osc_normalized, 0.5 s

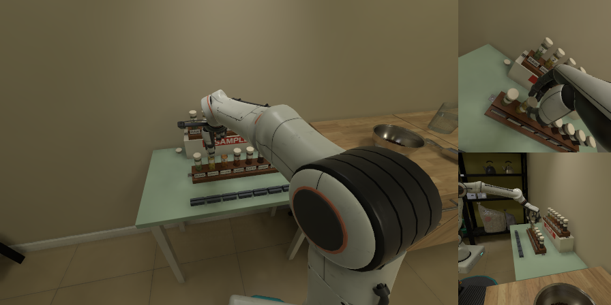R 629 328 139, 1 1 -100, 95 31 2, 25, tips 22 42 176, 34 89 178, 8 87 178, -14 60 80, -31 59 73. Base. Head 7 38. Camera 27 169 614, 78 10 -62, 13 -99 0

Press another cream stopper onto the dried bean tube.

[0.005, 0.000, -0.020, 0.000, 0.000, 0.000, 0.85, 0.000, 0.000, 0.000, 0.000, 0.000, 0.000, 0.000, 0.000, 0.000, 0.000, 0.000, 0.000, 0.000, 0.000, 0.000, 0.000, 0.000, 0.000, 0.000, 0.000]
